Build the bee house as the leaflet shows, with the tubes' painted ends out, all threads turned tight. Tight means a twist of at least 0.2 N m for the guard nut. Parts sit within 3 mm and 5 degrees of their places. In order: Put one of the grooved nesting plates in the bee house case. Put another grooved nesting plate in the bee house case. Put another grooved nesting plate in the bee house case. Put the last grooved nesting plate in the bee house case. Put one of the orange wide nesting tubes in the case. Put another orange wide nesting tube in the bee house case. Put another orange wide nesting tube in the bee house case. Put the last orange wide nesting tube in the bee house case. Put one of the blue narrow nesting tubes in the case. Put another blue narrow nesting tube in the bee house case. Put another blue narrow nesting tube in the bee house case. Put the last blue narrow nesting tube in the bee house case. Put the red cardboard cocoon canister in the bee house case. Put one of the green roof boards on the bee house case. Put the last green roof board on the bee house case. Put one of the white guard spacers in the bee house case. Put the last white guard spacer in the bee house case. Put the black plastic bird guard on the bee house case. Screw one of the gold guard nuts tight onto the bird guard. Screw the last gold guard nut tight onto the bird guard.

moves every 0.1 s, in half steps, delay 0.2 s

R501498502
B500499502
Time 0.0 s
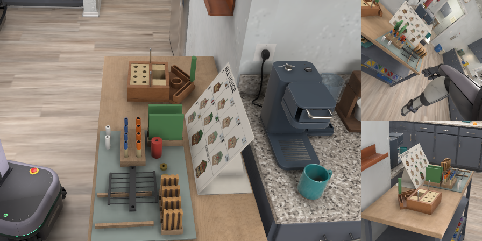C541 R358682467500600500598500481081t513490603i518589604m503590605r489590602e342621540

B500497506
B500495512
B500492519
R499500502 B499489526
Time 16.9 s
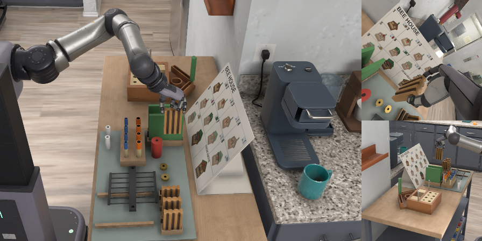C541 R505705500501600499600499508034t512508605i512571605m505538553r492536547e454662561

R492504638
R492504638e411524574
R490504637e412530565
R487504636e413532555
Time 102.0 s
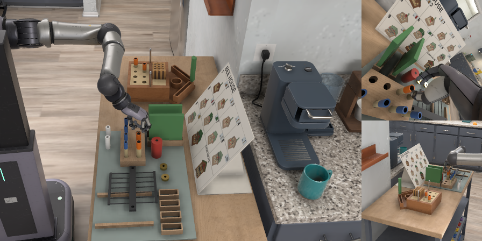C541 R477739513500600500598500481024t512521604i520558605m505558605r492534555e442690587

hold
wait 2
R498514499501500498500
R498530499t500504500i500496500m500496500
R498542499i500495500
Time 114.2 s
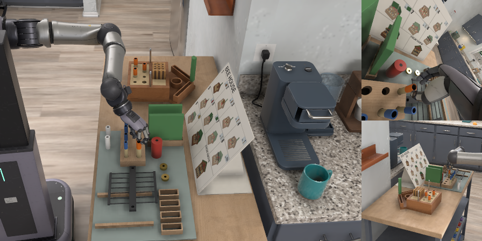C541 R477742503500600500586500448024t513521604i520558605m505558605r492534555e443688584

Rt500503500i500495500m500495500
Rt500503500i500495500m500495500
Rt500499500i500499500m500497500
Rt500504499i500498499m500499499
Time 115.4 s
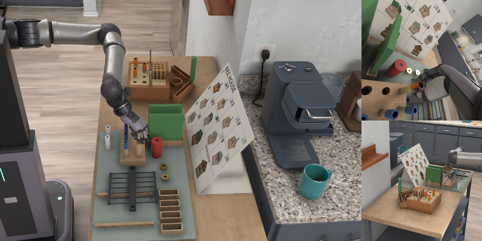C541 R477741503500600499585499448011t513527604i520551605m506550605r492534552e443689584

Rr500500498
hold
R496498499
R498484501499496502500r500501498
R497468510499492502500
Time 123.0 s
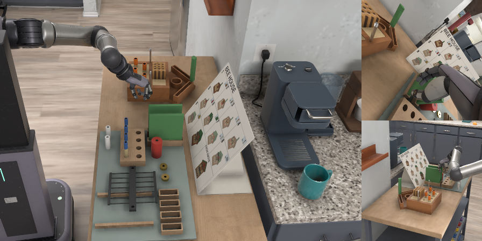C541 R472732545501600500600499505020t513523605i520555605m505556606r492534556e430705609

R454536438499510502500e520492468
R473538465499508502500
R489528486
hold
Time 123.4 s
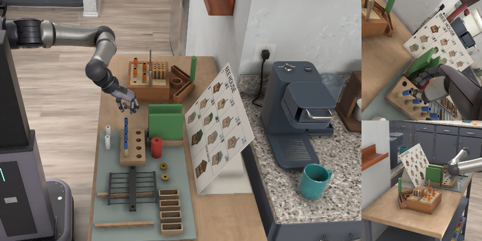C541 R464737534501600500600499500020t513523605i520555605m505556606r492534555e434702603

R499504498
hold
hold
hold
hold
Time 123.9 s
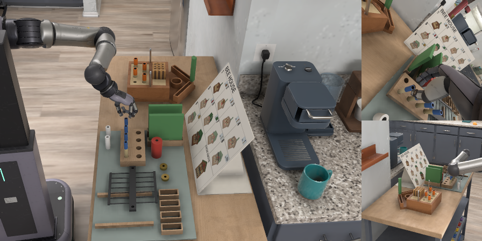C541 R463740533500600500600500498020t513523605i520555605m505556606r492534555e435702602

R499516498
R499532498t500505500i500497501m500495500
R499544498t500506500m500494500
R497542497t500506500i500495500
R497528497t500506500i500493500m500494500
Rt500505500i500493500m500494500
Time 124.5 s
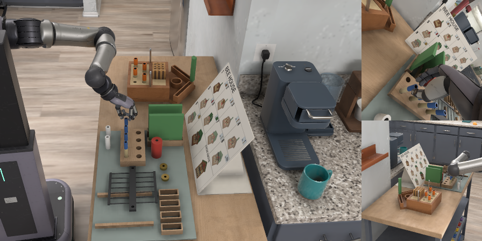C541 R463744533500600500600500498014t513526605i520554606m505553606r492534555e434702603

Ri500494500m500494500
Rt500505498i499498498m500499498
Rt501510496i499497498m500498497r500500498
R499498498t501514495i499496498m500496497
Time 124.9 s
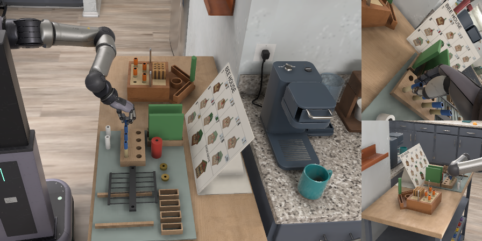C541 R463748533500600500600500498006t513529606i520548606m505547606r492534555e434702603

R499482498i499494498r500500497
R499464498t501511496
R499452498m500494497r500500498
R498452499r500500498
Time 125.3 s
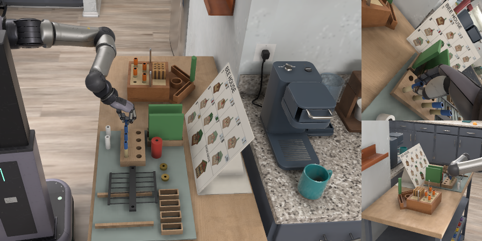C541 R463747533500600500600500498004t513532604i520549606m505548605r492534553e434702603

R498466499
Rr500500498
hold
Rr500500498
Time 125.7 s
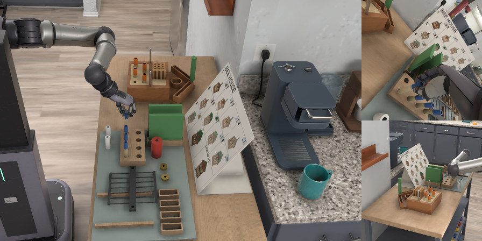C541 R463739533500600500600500498004t513532604i520549606m505548605r492534551e435702603

hold
R499496498500502500500
R499482498t502510496r500501498
R502462501500504500500
R508434515501506502500
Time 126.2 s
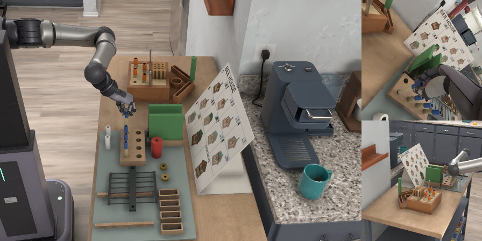C541 R463739533500600500600500498004t513532604i521549606m505548605r492534549e435702603

R519416533501508502500
R534416560503508503500r500501500
R548432583503508503500
R558450601503508503500e459534546
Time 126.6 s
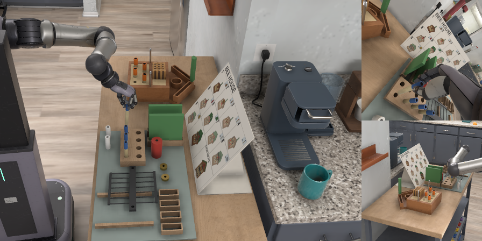C541 R465729535499600500600501495004t513532604i521549606m505548605r492535547e434703604

R562464608503508503500
R563470611503508503500
R561472612503508503500
R556470615503510503500
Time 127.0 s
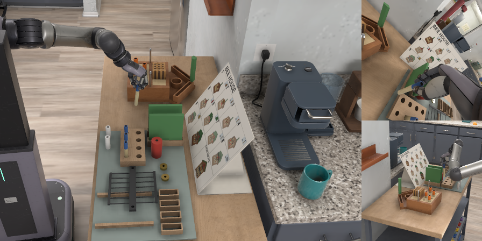C541 R474719552497600501599503490004t513532604i521549606m505548605r492536547e428707611

R546470618504510501500e468510530
R535468621504510501500e471508527
R524468624504508501500e469494535
R511466624503508503500e464480544
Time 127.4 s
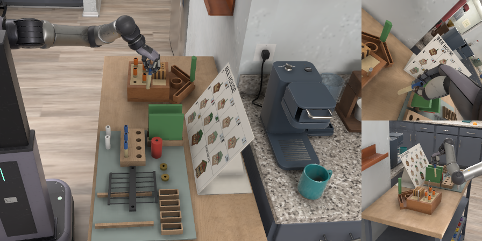C541 R484714572494600503599506484004t513532604i521549606m505548605r492536547e422709617

R498466627503508503500e455468551
R484464625503508503500e449464554
R472464623504508501500e440462555
R462464620504508501500e436460552
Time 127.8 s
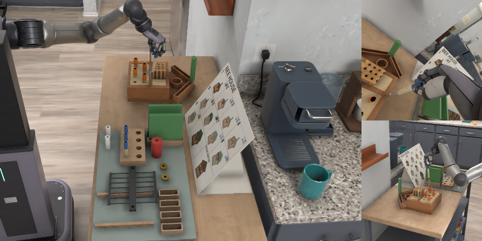C541 R487709594493600505597508479004t513532604i521549606m505548605r492536547e416707624

R456470618504510501500e428454552
R456488614503510503500e432472540
R458516604503510503500e438496527
R469560574503510503500t501510497i498493497m500495498e448530512
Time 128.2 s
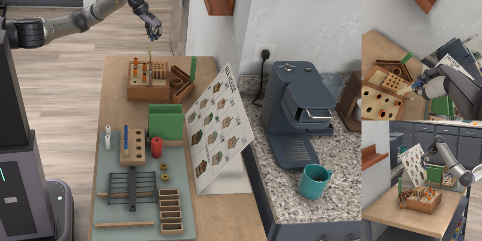C541 R482703616492599507596510474004t513532604i521549606m505548605r492536547e404700634

R483598543505510504500e458548502
R494618515505508504500e467560492
R498616501503508503500e474558488
R497594495e481546488
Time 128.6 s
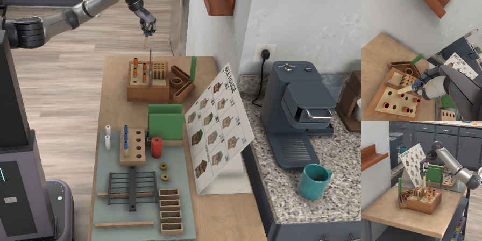C541 R476711631491599510594512469004t513531604i520548605m506548605r492536547e394703637

R497566495502504501500e486532492
R497536495
R499516498
hold
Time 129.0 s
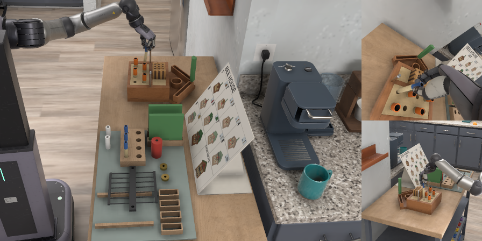C541 R476728632490599511593514465004t513531604i520548605m506548605r492536547e389711636

hold
hold
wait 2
R499502498496500505500
R501506496493500508500
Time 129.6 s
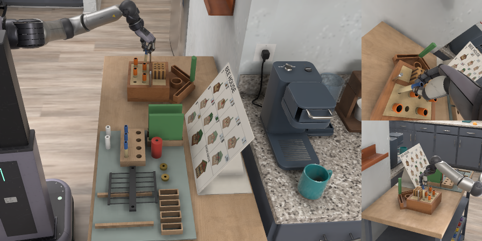C541 R476731632490599512593514465004t513531604i520548605m506548605r492536547e389712635

R506506493
R507504492495500503500
R497502497492500491500
R485502508484500483500
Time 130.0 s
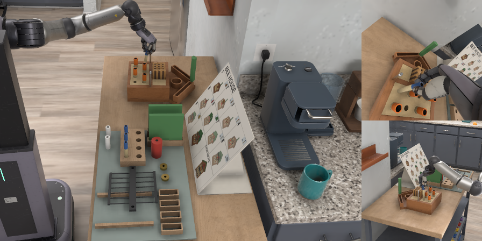C541 R477732631486599509592516465004t513531604i520548605m506548605r492536547e391711635

R473504519480500475500
R473506521478500475500e456546485
R479504515484500483500
hold
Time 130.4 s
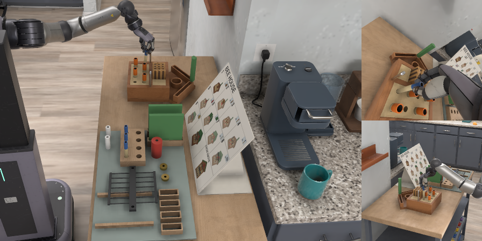C541 R475732633496600500593504464004t513531604i520548605m506548605r492536547e386715635

R496500499
hold
hold
R496518499
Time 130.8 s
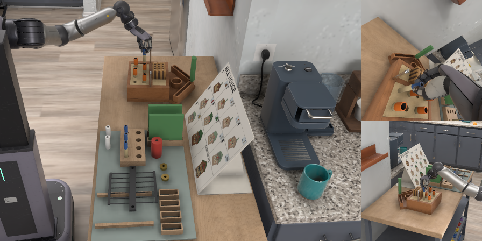C541 R474733634501600495593497464004t513531604i520548605m506548605r492536547e382719633

R496540499502500501500
R496558499e494526486
R499562498t501509498i499496499m499497499e495528482
R499550498t500503499i500499499m500499499e498524485
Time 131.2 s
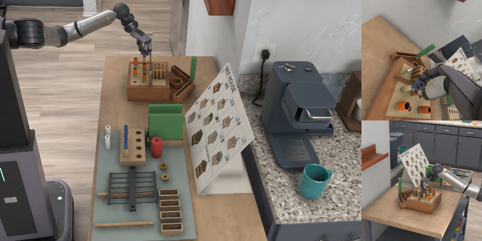C541 R473737635501600495593497464004t513531604i520548605m506548605r492536547e381720633

R499536498t500499500i500501500m500501500
Rt500497500i500502500m501502500
R499506498t500497500i500503500m500503500
Rt500496500i500504500m500504500
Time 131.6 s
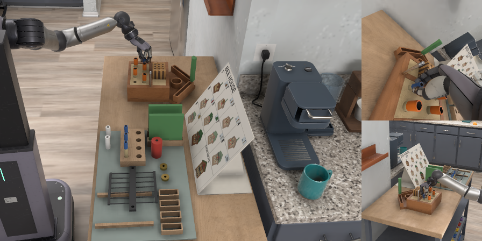C541 R473746635501600495593497464008t513529605i520550605m506549605r492536547e380725630

Rt500495500i500505500m500506500r500499504
hold
Rm500503500r500499504
Rr500499504
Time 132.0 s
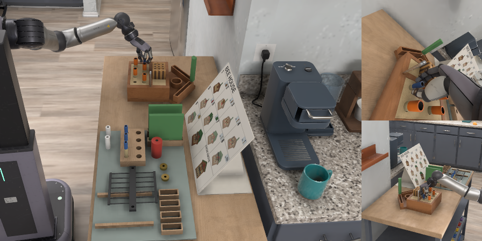C541 R474746635501600495593498464016t513525605i520554605m506554605r492535549e380725630

R497488497r500499504
R497470497
R500440492r500500502e516480511
R503410482500496500500e526468516
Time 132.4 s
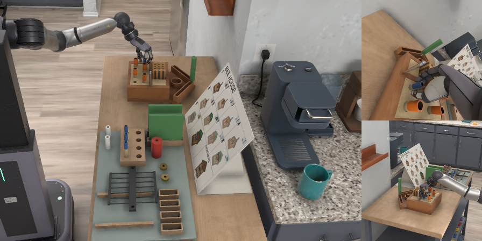C541 R473745635501600495593498464020t513524605i520556605m506556605r492534554e380725630

R511402457e537464515
R521414423502494501500e545468511
R532442393502494501500e556480500
R537470375502494501500e561490491
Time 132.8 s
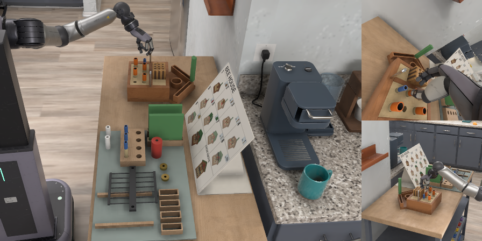C541 R475731631501600495594497465020t513523605i520556605m506556605r492534555e383720632

R539488368502494501500e565496484
R536498365e567498478
R531500361502496499500e571496473
R523502359500496500500e569494471
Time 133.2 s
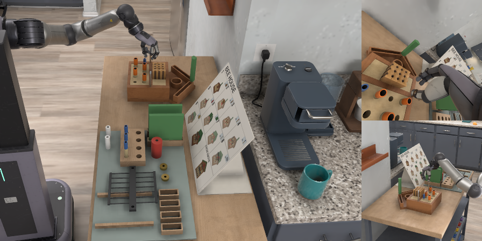C541 R482726607501600497595499469020t513523605i520556605m506556605r492534555e395717631

R513500360500494500500e570492469
R501500358e569492464
R488500359502496501500e565492463
R477502360502496501500e564488459
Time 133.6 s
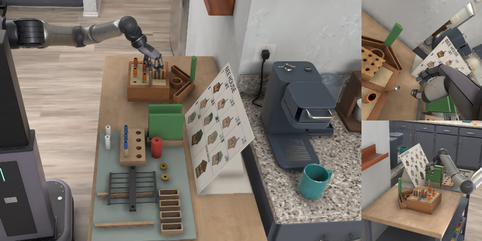C541 R485726583500600497596499472020t513523605i520556605m506556605r492534555e407716626

R466502363502494499500e563484456
R457502366e562482454
R450500368500494500500
R443500368
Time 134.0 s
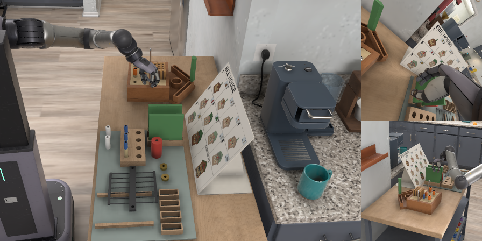C541 R481727559501600499597499475020t513523605i520556605m506556605r492534555e419713618

R441502370502494501500
R438504371
R443520383502494501500
R451546400
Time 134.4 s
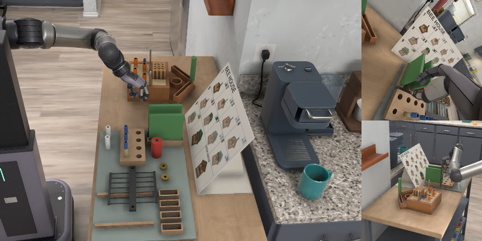C541 R471727537501600500597499478020t513523605i520556605m506556605r492534555e431706607

R465564429499496502500
R479564458499496502500
R491548483
R496526493
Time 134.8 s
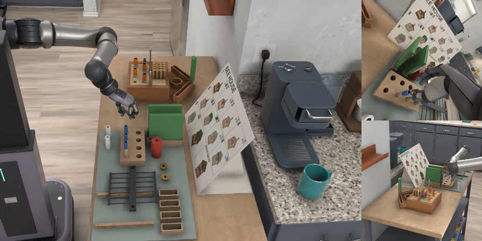C541 R465735524500600500598500480020t513523605i520556605m506556605r492534555e437700598

hold
R499502498
hold
hold
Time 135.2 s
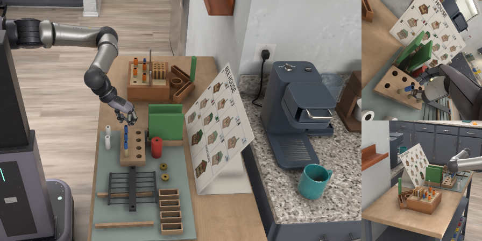C541 R464740522500600500598500481020t513523605i520556605m506556605r492534555e438699597

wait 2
R499516498
R498532499t500505500i500496500m500496500
R498544499i500495500m500495500
R499542498t500505500i500495500m500495500
R499530498t500505500i500495500m500495500
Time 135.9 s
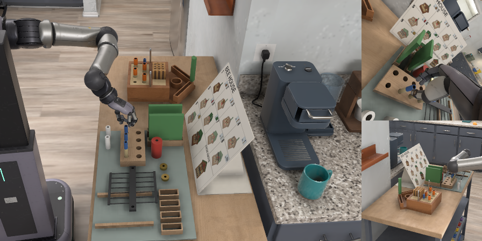C541 R464742523500600500598500481018t513524605i520555605m506555605r492534555e438699597

Rt500505500i500495500m500495500
Rt500505500i500494500m500495500
Rt500503499i499499499m499499499
Rt500507497i499498498m499498498r500500499
